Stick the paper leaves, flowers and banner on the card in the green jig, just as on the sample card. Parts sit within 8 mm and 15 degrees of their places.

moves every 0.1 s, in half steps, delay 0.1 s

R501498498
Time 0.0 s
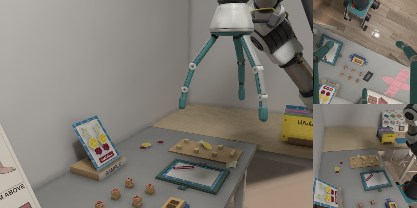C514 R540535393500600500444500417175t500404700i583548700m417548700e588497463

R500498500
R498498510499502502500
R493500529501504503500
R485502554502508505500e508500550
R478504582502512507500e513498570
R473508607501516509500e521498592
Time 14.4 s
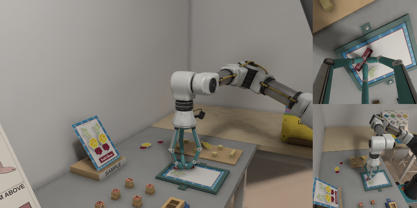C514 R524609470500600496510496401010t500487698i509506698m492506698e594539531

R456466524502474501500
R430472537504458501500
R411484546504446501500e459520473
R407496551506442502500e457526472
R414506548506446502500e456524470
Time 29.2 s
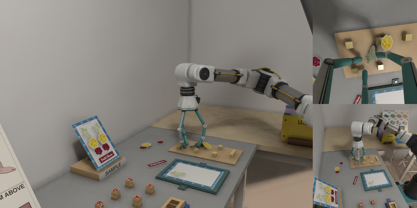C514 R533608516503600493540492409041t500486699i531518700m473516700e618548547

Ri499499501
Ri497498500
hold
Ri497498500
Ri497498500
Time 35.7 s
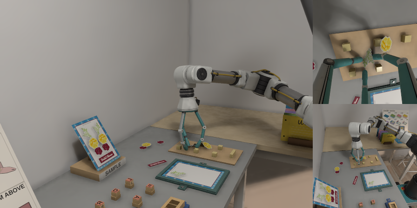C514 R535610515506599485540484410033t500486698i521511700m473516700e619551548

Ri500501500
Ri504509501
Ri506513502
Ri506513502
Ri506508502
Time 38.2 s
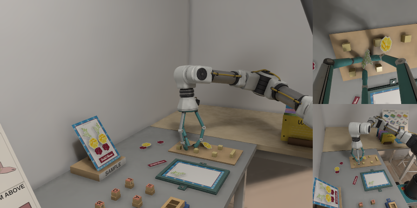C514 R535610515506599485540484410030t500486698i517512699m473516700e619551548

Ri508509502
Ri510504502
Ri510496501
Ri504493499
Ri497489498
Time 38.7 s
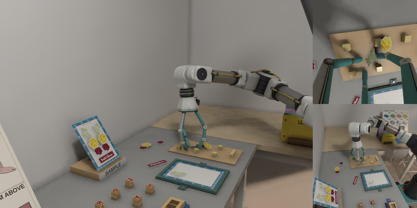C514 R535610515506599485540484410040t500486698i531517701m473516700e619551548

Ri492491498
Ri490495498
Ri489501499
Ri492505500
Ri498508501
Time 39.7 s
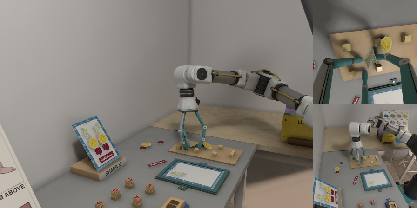C514 R535610515506599485540484410039t500486698i528519702m473516700e619551548

Ri499492498
Ri491493498
Ri488498498
Ri488502499
Ri492505500
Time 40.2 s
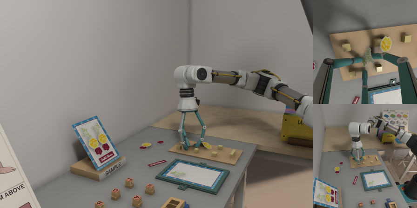C514 R535610515506599485540484410032t500486698i519511699m473516700e619551548

Ri498507502
Ri505507502
Ri511504502
Ri512498501
Ri510497500
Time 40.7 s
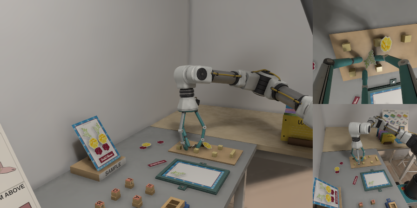C514 R535610515506599485540484410037t500486698i524519701m473516700e619551548

Ri505494499
Ri499494498
Ri492495498
Ri488499498
Ri489503499
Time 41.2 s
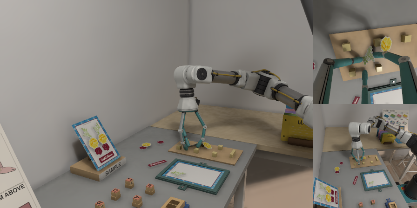C514 R535610515506599485540484410035t500486698i526511699m473516700e619551548

Ri492505501
Ri496505502
Ri502504502
Ri510501502
Ri512497501
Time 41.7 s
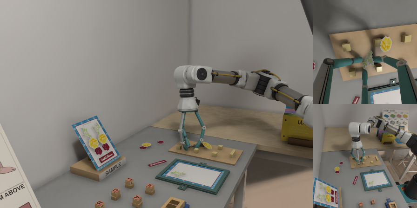C514 R535610515506599485540484410034t500486698i518518701m473516700e619551548

Ri509496499
Ri507496498
Ri502498498
Ri496500499
Ri489502499
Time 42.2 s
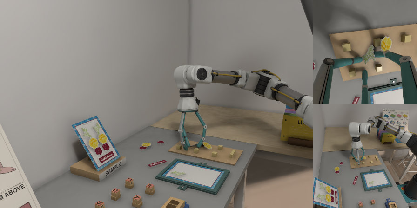C514 R535610515506599485540484410038t500486698i530512699m473516700e619551548

Ri490503500
Ri491504501
hold
Ri500500502
Ri508497502
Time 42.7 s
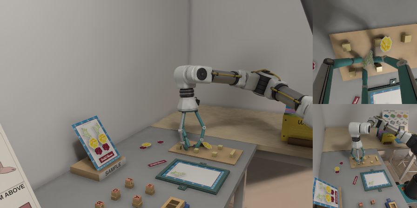C514 R535610515506599485540484410033t500486698i517518700m473516700e619551548

Ri512497501
Ri508496499
Ri507497498
Ri503500498
Ri497503498
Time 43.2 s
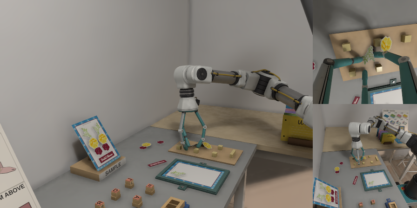C514 R535610515506599485540484410038t500486698i530512700m473516700e619551548

Ri491504499
Ri490503500
Ri493504502
Ri494501502
Ri499498502
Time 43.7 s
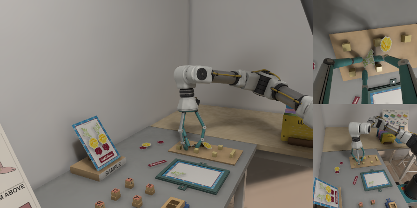C514 R535610515506599485540484410035t500486698i519518700m473516700e619551548

Ri505493501
Ri509496499
Ri508495498
Ri506499498
Ri503502499
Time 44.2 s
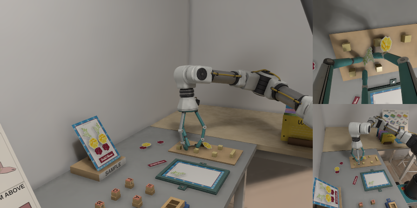C514 R535610515506599485540484410036t500486698i527511700m473516700e619551548

Ri498507500
Ri495506500
Ri492505501
hold
Ri496499502
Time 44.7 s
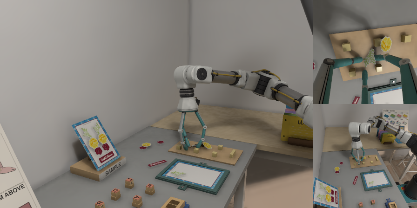C514 R535610515506599485540484410036t500486698i522519700m473516700e619551548

Ri499494501
Ri502492500
Ri505493499
Ri507496498
Ri505500498
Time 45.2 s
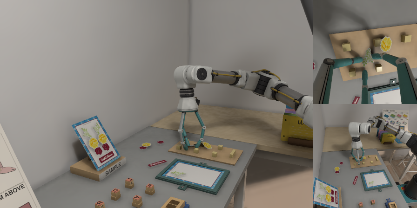C514 R535610515506599485540484410034t500486698i523510700m473516700e619551548

Ri503505499
Ri500509500
Ri498508501
Ri494506502
Ri494502502
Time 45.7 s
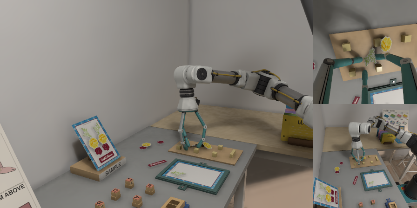C514 R535610515506599485540484410038t500486698i525519700m473516700e619551548

Ri496497501
Ri498490500
Ri500490499
Ri503492498
Ri506498498
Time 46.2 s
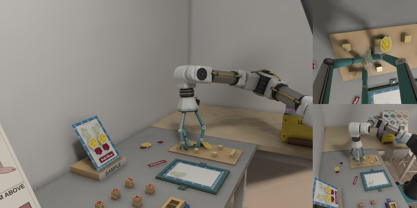C514 R535610515506599485540484410032t500486698i521510700m473516700e619551548

Ri504502499
Ri503508500
Ri502510501
Ri501510501
Ri497506502
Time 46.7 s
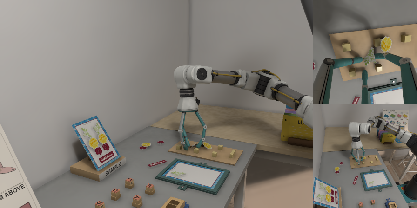C514 R535610515506599485540484410038t500486698i526518700m473516700e619551548

Ri495500502
Ri496494501
Ri496488499
Ri498489498
Ri502492498
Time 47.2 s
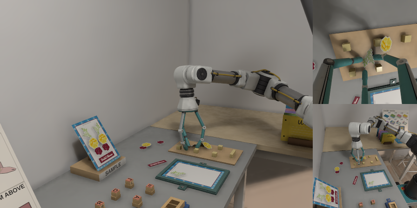C514 R535610515506599485540484410033t500486698i521512701m473516700e619551548

Ri505499498
Ri504504499
Ri502511500
Ri502511501
Ri500510502
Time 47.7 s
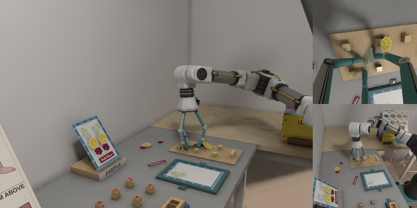C514 R535610515506599485540484410037t500486698i525518699m473516700e619551548

Ri498503502
Ri496496501
Ri497489500
Ri496488499
Ri497489498
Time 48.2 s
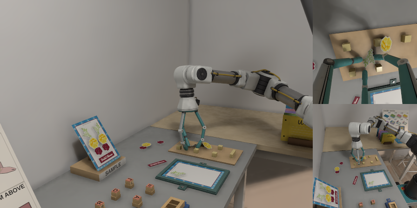C514 R535610515506599485540484410034t500486698i523514701m473516700e619551548

Ri500495498
Ri504503499
Ri502509500
Ri503511500
Ri503511501
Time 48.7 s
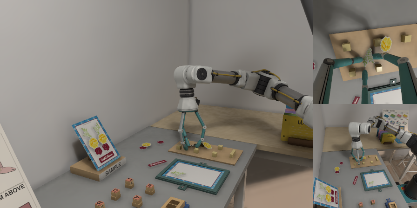C514 R535610515506599485540484410035t500486698i523514699m473516700e619551548

Ri503508502
Ri501502502
Ri498493501
Ri496488500
Ri494487498
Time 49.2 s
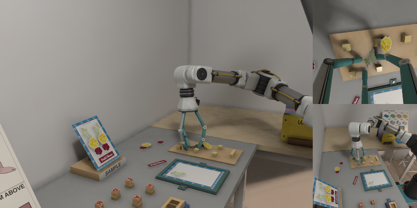C514 R535610515506599485540484410037t500486698i525518701m473516700e619551548

Ri496490498
Ri499497498
Ri502505499
Ri501510500
Rt500498502i499503501m501499500
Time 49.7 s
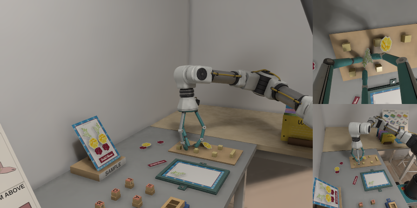C514 R535610515506599485540484410033t500486698i522511699m473516700e619551548

R501494498t500502501i501500500m504497500
R501488496i501499500
R503480497511500504500t500504500m505498500
R504470495527500513500t500504500m505498500e514470497
R507472494544500520500t500504500m505498500e517464496
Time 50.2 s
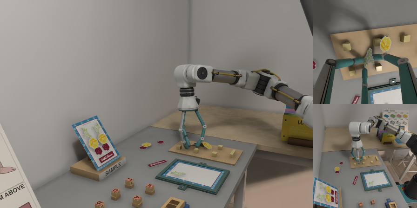C514 R535608516505599488541487410028t500490699i522513699m478513700e619550548

R507480492551500522500t500504500m504497500
R507492492555500524500t500504500m504497500
R505498493554500526500t500504500m504497500
R505498493541500521500t500503500m505498500
R503496493527500513500t500501499i497498499m503499499
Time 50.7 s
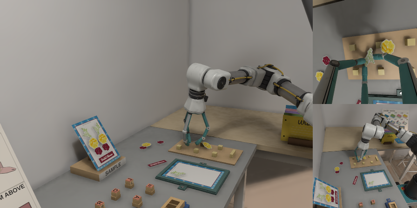C514 R535606517490597522540524411020t500496699i523514700m484509700e621544547

Rt500502499i494496499m505498498
hold
Rt500502499i495497499m504498498
Rt500502499i497499499m503498499
R501498498t500499502i499500501m500500502
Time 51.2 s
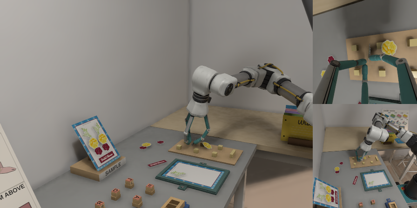C514 R535605517487594530538533414009t500499698i518510698m489506698e621543547

Rt500498502i498499501m500500502
Rt500499501i498499501m502499501
Ri496498500m504498500
Ri496498500m504498500
Ri496498500m504497500
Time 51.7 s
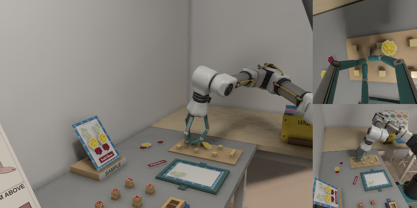C514 R535606518487595530539533414006t500498699i514508699m492505700e621543547

Ri496498500m505497500
Ri496498500m505497499
Ri496498500m505497499
Rt500496500i496498500m501499499
R501498496t500491500i502501500m496502499
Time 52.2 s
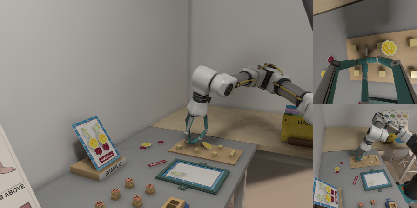C514 R535606518487595530539533414001t500496700i508505700m493504701e621543547

R504498495t500487500i509505500m491506499
R507496494498500499500t500484500i513507500m487508500
R509494493494500498500t500487500i512507500m488507500
R510490491489500496500i507504500
R510486491481500493500i504502500
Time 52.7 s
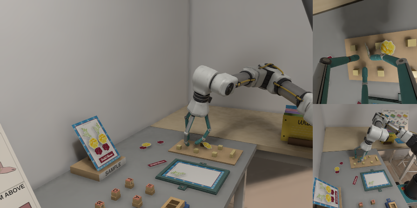C514 R536605517487595528539531413036t500475700i521512699m479512700e621543547

R507482492477500489500
R507480494471500486500
R506478496469500486500i499500500
R503476497469500486500i499500500
R500476500473500487500
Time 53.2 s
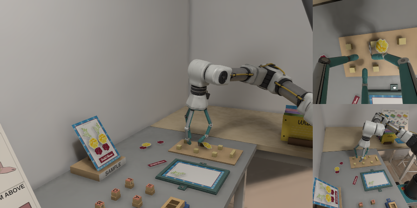C514 R538603515495599512540513409039t500474700i523514700m478513700e623543547

R496478505480500492500
R494484504487500495500
hold
hold
hold
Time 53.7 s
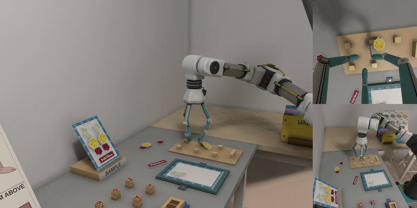C514 R538600515500600500541500409039t500474700i523514699m478513700e622544547

hold
R498484499t500505500i497498500m504498500e497492497
R490472498502502501500t500510500i492495500m508495500e490484492
R469462492511518500500t500512500i490494500m511494500
R446462483521538502500t500506500i496497500m505497500
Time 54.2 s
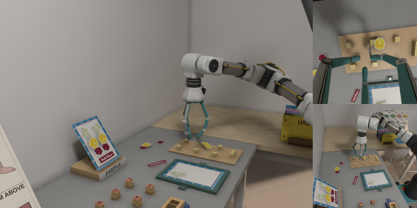C514 R537598515500600500540500408025t500482700i517510700m483510700e622543547

R423468476530558505500t500503500i496497500m504498500
R411478469538570508500t500504499i496497499m504498499
R406488465540574514500t500505498i494497498m506497498e399454423
R404496464542576519500t500499500i499500500m500499500
R404504464542576523500t500498501m498501501
